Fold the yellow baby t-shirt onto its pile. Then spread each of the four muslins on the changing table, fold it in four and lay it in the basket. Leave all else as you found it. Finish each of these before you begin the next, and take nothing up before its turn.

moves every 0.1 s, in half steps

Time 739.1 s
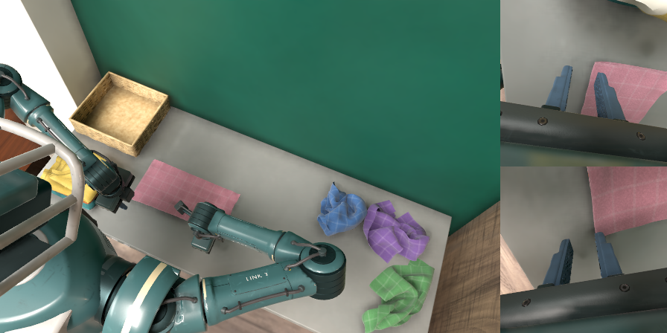C561 R491774347504599512538487592030e547692302 L427775373505599512538487592030e369691406

R502442504485500506500 L501444502485500506500
R504460505489502505500 L503460501491498504500
R508478508493506503504 L506480499496496502504
R513488510496510502500 L513488499500492500500
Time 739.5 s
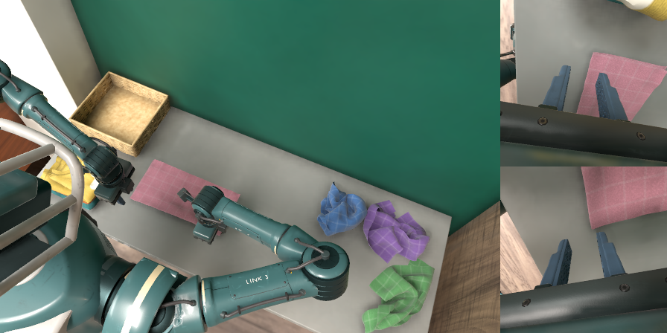C561 R492766348501600505541495591034e547688301 L428767373503600506536494593034e367686405

R518488512498514501500 L516490497500488500500
R522490517498520501500 L522492495498484501500
R526492520498524501500e499490498 L527492493497480499500
R528492521498526501500 L531494491499476498500
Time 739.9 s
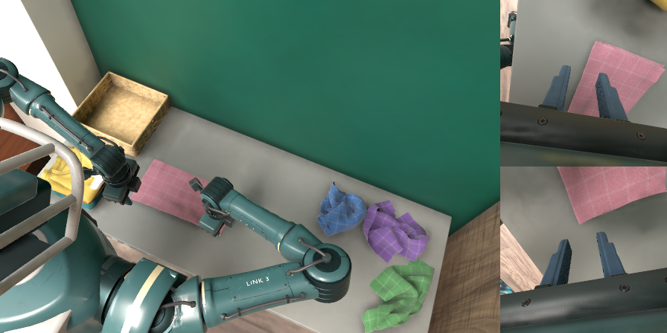C561 R497764352501600503554497584034e547686300 L434765372502600505523494597034e371686405

R528492521498528501503 L532494489499474498503
R529494522498532501500 L534496488499474498500
R530496524498532501503 L537496489499472498500
R530496524498534501500 L538496488499470498500e542500491
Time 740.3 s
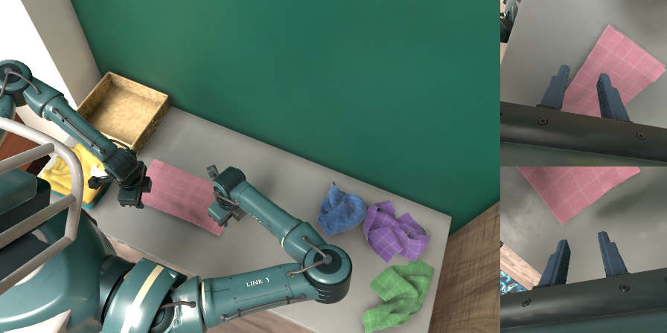C561 R504762357501600501573499569037e547686299 L441764369502600505502495600037e379687404

R528496525500534500500e498496505 L540496487499470498500
R526496526500534500500 L540496487499470498500
R524496525498534501500 L540496487499470498500
R519500524498532501500 L539500485497472499500
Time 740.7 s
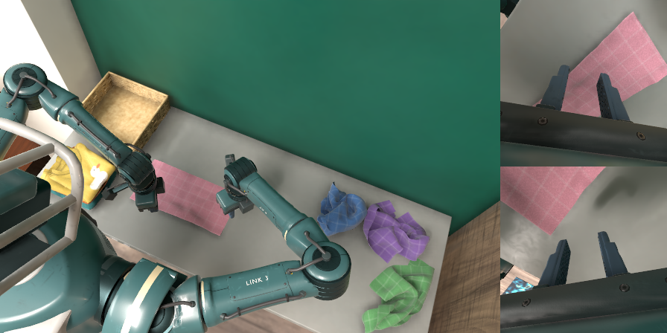C561 R509761362500600500588500548037e547685300 L450764367502600505479495598037e388687402

R515500524500530500500 L540500487497472497500
R511502521498528501500 L537502491499472498500
R507502521498528501500 L538502488499472498500
R502506521498528501500 L540504487499472498500
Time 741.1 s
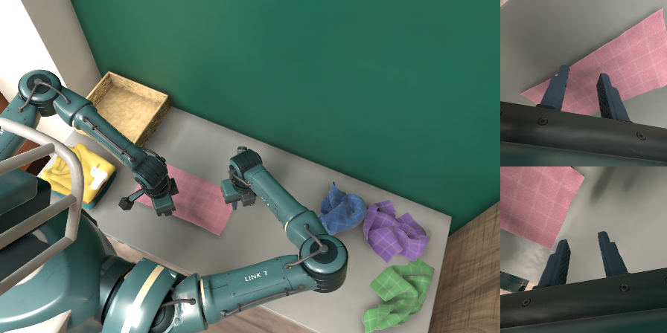C561 R511762367499600499596501527037e546686304 L459764364502600504459497591037e396689400

R500508522497528499500 L541506489499470498500
R499510524499528498500 L543510488499470498500
R497512523500528500500 L545512488499468498500
R492516523498528501500 L546514485499468498500
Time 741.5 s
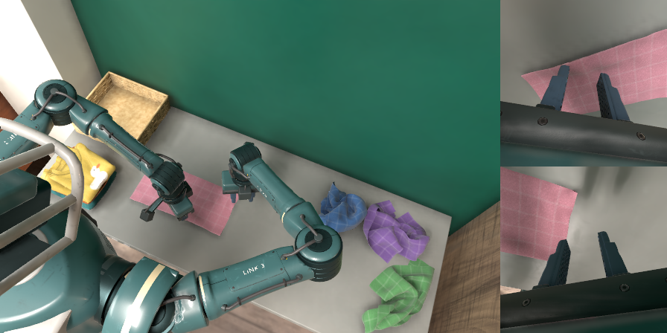C561 R510764372499600498600501506037e545687309 L468766362501600504439497579037e404692396

R491518525497530499500 L547514487499468498500
R489520526497530499500e486500534 L548516486499466498500
R487520525498530501500 L550518485498466496500
R485522526500530500500 L550520485498466496500e538516471
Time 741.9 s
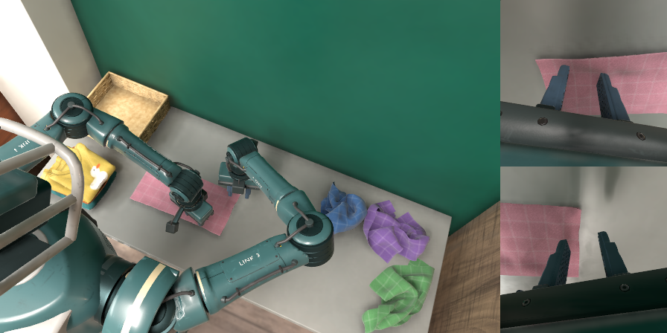C561 R508769378498600496599501483037e542688316 L479770358501600504420499561037e413696390

R482524525499530498500 L550522485497466499500e540516466
R480524526497530499500 L553522486497464499500
R480522526497528499500 L550520485499466498500
R487516514500518500500 L530514489499478498500
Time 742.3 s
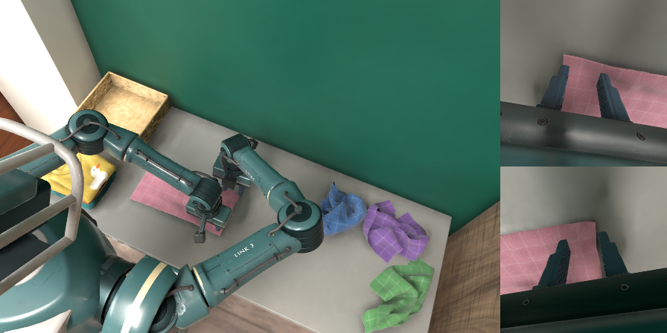C561 R504774383498600495593500463037e538691324 L490775355501600503408500539037e421700382

hold
R500500500
L501500502
hold
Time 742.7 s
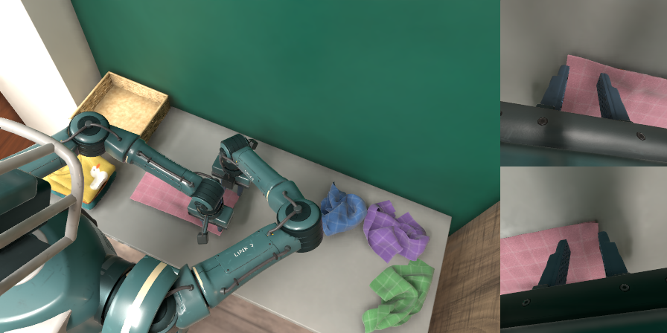C561 R504774383498600496592501462037e538691324 L490775356501600503407500538037e422701381

hold
R500512500 L500512500
R498524501 L501526502498500501500
R497530499502500499500 L503532501
